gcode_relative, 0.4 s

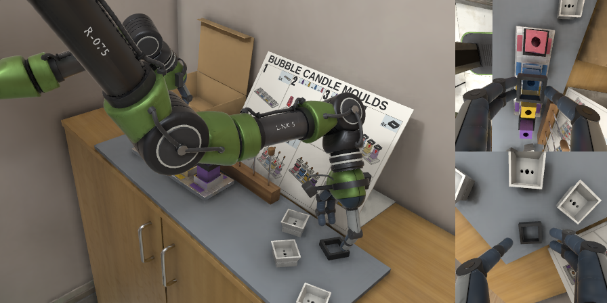R 526 -458 66, 0 1 -100, 55 84 0, 59, tips 0 -38 145, 12 37 146, -12 37 146. L 530 18 140, -1 1 -100, 100 -7 -1, 41, tips 0 29 145, 12 -29 146, -12 -29 147. Base. Camera -137 -716 678, 65 54 -54, 65 -76 3

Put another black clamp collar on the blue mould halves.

T1 G91 G1 X1.3 Y-1.5 Z-1.1 A0.0 B-0.3 C-0.6 S58.6
T2 G91 G1 X-0.3 Y0.4 Z-0.2 A-0.2 B-0.2 C0.0 S25.4
T2 M100 (middle) 0.0 -1.3 0.0
